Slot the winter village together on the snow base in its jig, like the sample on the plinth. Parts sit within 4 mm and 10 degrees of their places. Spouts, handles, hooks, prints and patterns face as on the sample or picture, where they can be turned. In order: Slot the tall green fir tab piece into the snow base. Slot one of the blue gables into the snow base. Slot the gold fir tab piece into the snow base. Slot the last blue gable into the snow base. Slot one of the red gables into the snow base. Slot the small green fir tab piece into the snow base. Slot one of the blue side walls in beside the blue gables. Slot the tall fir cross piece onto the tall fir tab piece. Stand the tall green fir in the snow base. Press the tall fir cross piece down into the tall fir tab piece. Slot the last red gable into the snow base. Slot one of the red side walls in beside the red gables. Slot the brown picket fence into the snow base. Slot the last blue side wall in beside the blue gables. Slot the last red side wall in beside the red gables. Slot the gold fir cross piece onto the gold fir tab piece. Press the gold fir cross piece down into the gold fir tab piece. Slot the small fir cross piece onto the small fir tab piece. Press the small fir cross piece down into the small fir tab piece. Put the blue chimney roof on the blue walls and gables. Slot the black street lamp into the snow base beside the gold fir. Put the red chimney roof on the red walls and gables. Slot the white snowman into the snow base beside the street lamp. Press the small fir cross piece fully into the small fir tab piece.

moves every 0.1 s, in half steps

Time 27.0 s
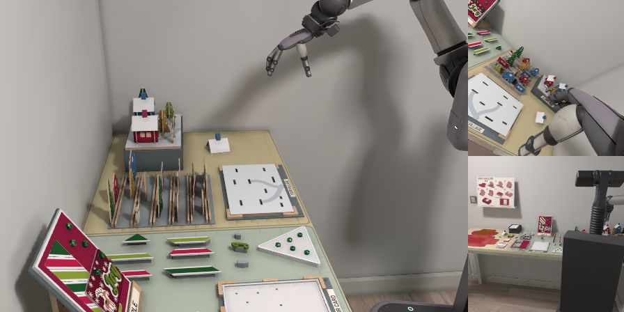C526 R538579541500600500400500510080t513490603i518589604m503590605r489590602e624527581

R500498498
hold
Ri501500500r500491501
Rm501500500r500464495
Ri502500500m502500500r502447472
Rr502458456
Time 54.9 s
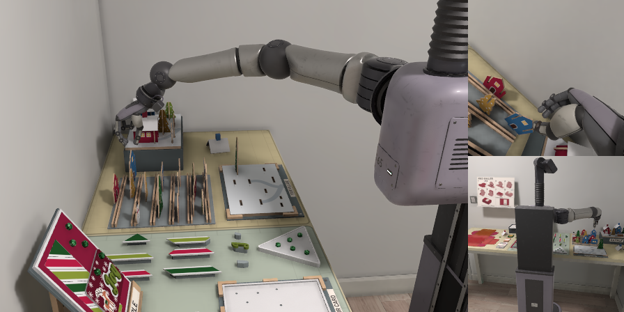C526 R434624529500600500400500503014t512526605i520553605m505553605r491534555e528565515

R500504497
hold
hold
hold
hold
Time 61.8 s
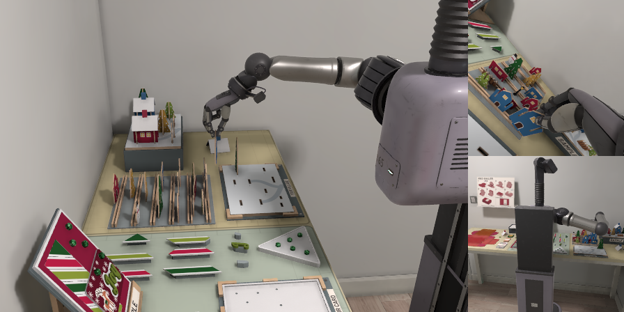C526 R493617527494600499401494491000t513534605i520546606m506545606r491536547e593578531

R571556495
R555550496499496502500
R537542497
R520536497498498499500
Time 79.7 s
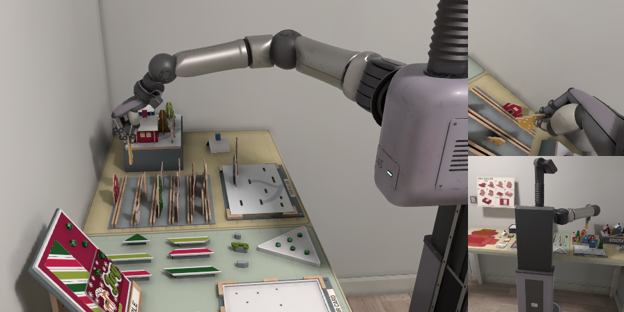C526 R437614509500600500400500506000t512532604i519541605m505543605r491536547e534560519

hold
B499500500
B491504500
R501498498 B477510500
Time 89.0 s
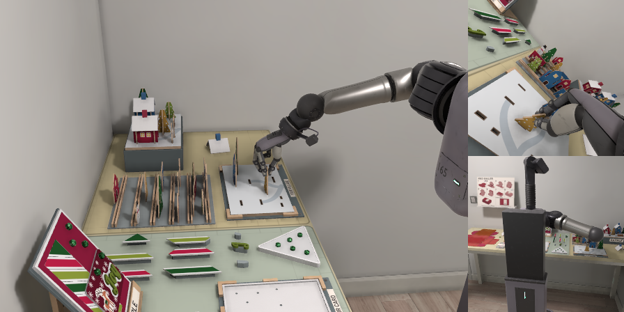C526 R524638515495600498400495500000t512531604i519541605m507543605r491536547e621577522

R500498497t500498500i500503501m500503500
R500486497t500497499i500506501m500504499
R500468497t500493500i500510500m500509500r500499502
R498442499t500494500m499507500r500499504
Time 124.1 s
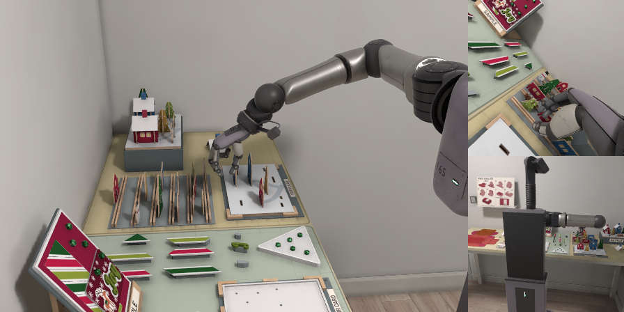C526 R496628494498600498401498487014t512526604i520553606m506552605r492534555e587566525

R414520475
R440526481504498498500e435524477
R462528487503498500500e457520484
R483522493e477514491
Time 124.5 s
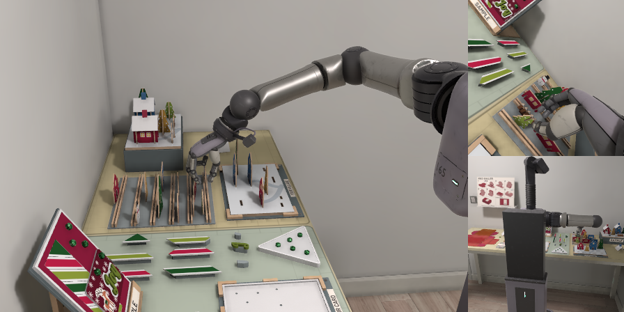C526 R485632491500600500401500485014t512526604i520553606m506552605r492534555e575570522

Re491508496
hold
hold
hold
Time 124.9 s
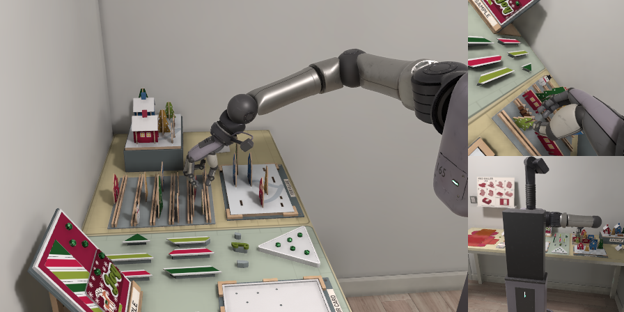C526 R484633491500600500401500485014t512526604i520553606m506552605r492534555e574571521

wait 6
R503506500
R504514498
R504532498
R502544497
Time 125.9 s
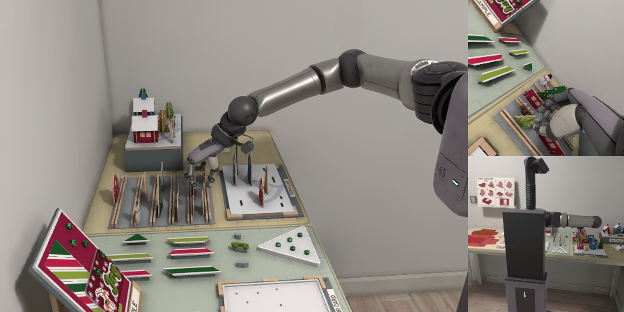C526 R484635491500600500401500485014t512526604i520553606m506552605r492534555e574571521

R501542496
R500532497
hold
hold
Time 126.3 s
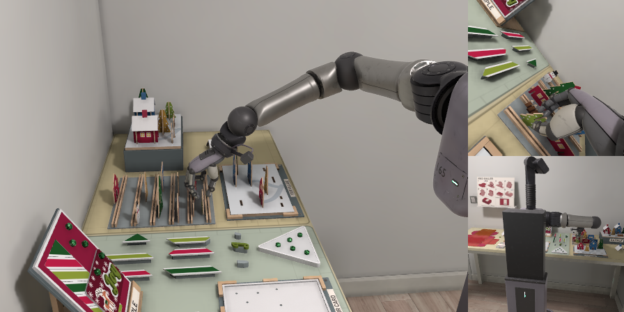C526 R484641491500600500401500485014t512526604i520553606m506552605r492534555e573573521

hold
hold
Rt500504500i500495500m500496500
Rt500505500i500494500m500495500
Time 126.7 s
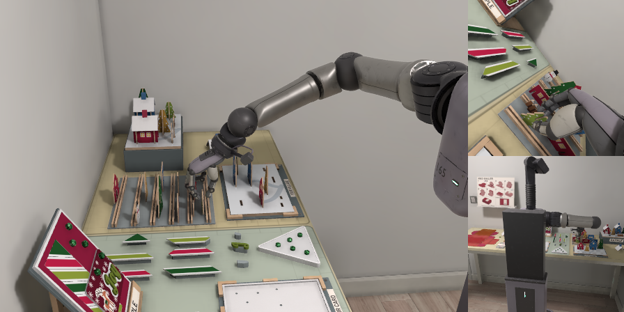C526 R484642491500600500401500485010t513527604i520551606m506550605r492534555e573573521

Rt500505500i500494500m500495500
Rt500505500i500493500m500495500
Rt500504500i500494500m500495500
Rt500505500m500495500
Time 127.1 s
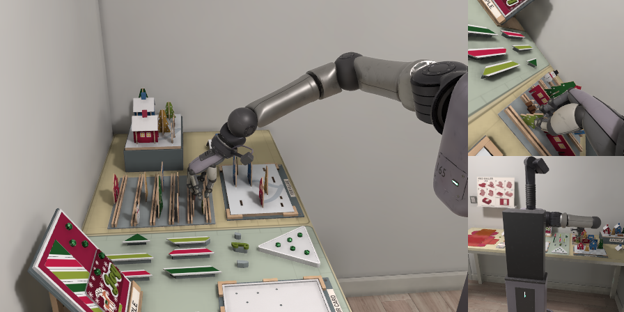C526 R484641491500600500401500485001t512531605i520544606m506545606r492534555e573573521

Rt500503499m500499499
Rt501507497i499496498m499498498r500500498
hold
Rt501508498i499495499m499495499r500500498
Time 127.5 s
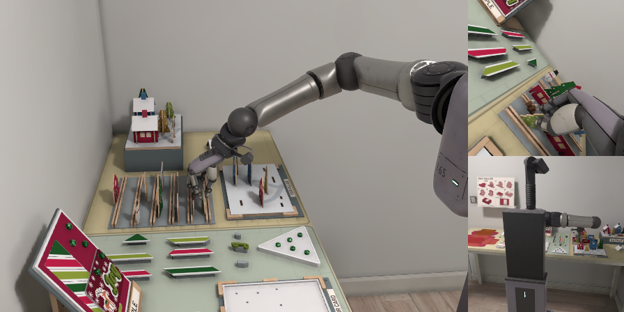C526 R484641491500600500401500485000t512532604i520543605m505545605r492534554e573573521

Rr500500498
hold
Rm500496498r500500498
hold
hold
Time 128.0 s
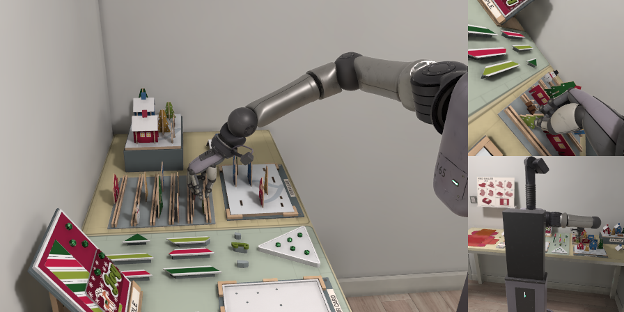C526 R484641491500600500401500485000t512532605i521543606m505544606r492534551e573573521

R501484498t501512496i498494498m500495497r500501498
R504470501t502514495m500494497
R512452514i498493498r500500498
R524440528r500501498
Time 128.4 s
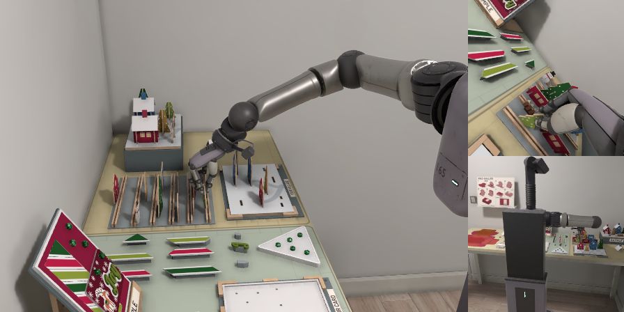C526 R485637492500600500401500485000t513532605i521542606m506544606r492535549e574572521

R538432550499502502500m499494496
R554428569
R565424584498502503500
R572422592498502503500
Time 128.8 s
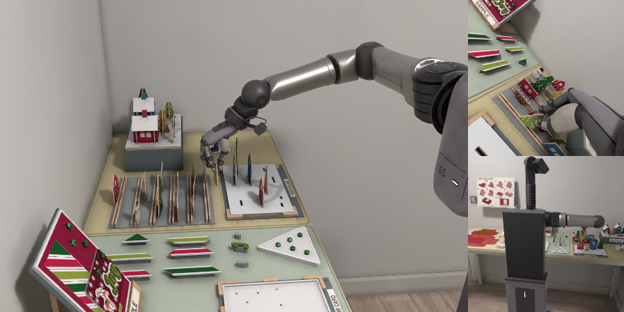C526 R493626503499600499401499486000t513533605i521542606m506544605r492536548e585567525

R575422597
R576426600500502503500
R579436605500502503500e599474500
R583454607500504503500e590476496
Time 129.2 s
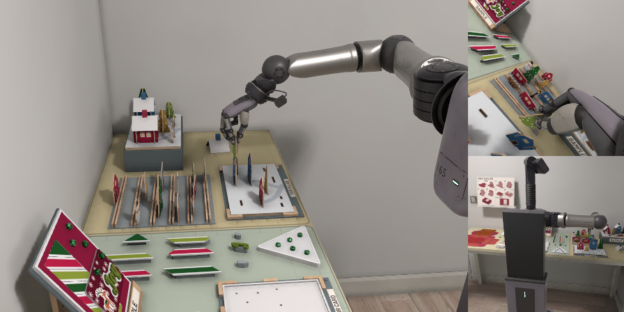C526 R504615519497600499401497487000t513533605i521542606m506544605r492536548e600563527

R583478610498504503500
R581506606
R571544596499502502500
R560574581500502503500
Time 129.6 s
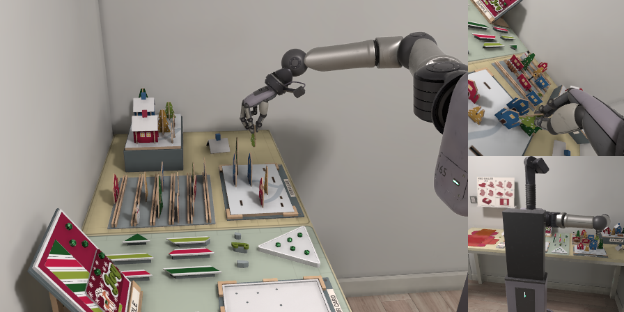C526 R517617535495600498401495488000t513533605i521542606m506544605r492536548e612561525

R550590567
R541592555500502503500
R533582544
R525570533
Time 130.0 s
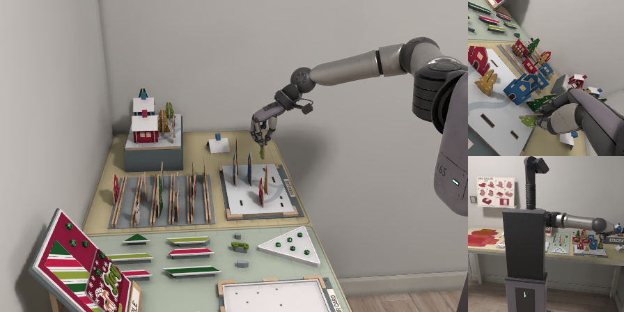C526 R523631544494600498401494489000t513533605i521542606m506544605r492536548e614564525

R516556519
R509542509
R505526504t503514495r500500499
hold
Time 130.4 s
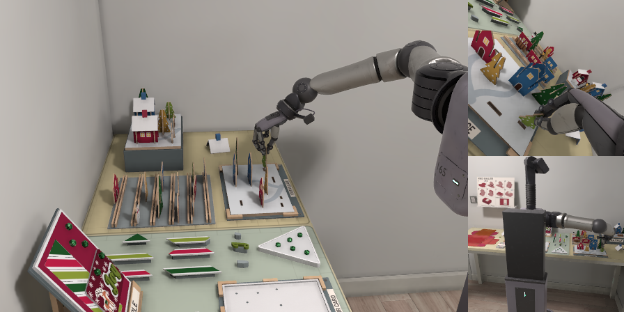C526 R525637546494600498401494489000t513533605i521542606m506544605r492536547e613566525

hold
hold
R500500497
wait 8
R497498498
hold
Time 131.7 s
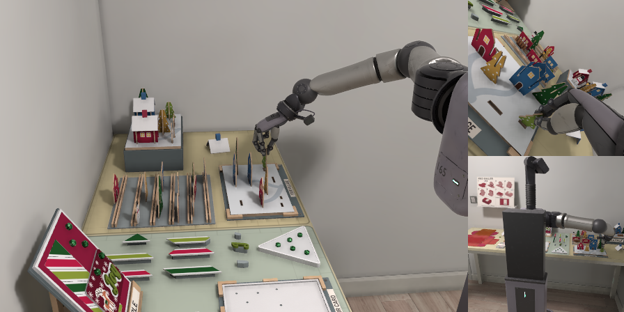C526 R525638546494600498401494489000t513533605i521542606m506544605r492536547e613566525

hold
hold
R500498497
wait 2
R500502497501514496500
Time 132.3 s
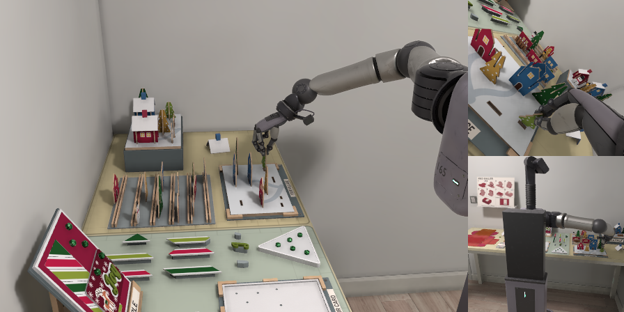C526 R524638546494600498401494490000t513533605i521542606m506544605r492536547e613566525

R500506497503526492500
R498506496503526492500
R499506494
hold
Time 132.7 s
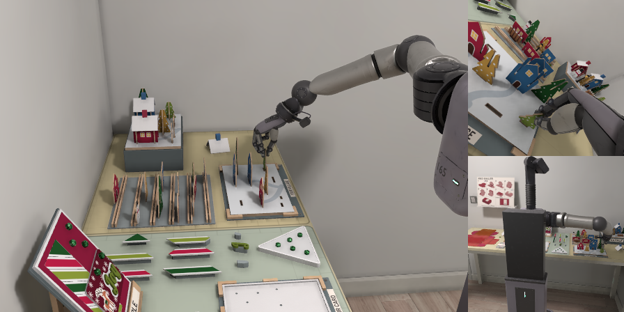C526 R525639546498600500400498502000t513533605i521542606m506544605r492536547e612563526

hold
Rt503515494
hold
hold
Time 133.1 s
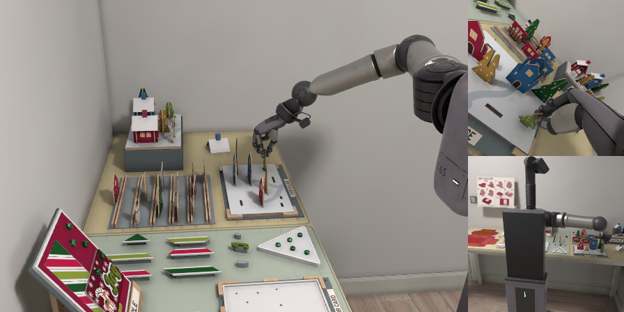C526 R525639546497600500400497502000t513533605i521543606m506545605r492536547e612563526

hold
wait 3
R500498497499500504500
R501498498498498506500
hold
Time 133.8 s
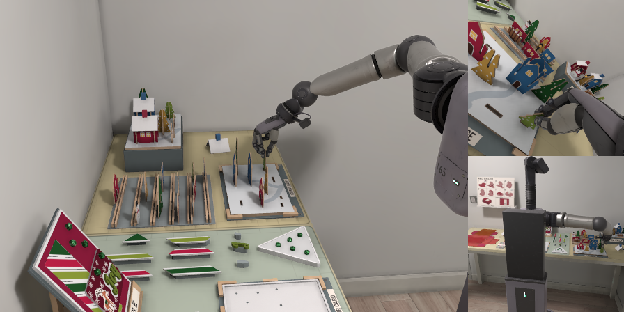C526 R525639546496600499400496502000t513533605i521543606m506545605r492536547e612563525

hold
hold
hold
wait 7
R498502499
